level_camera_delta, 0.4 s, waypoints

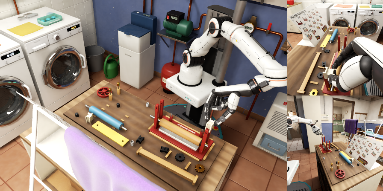R 305 692 687, -38 81 -46, -78 0 63, 7, tips 22 47 176, 23 86 177, 9 64 89, -15 60 80, -31 59 72. Base. Camera 909, 2 64 77, 100 -2 0

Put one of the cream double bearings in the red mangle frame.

R500551500500500500493t501514496i502486496m500500500r500500500l501500500 B500500500
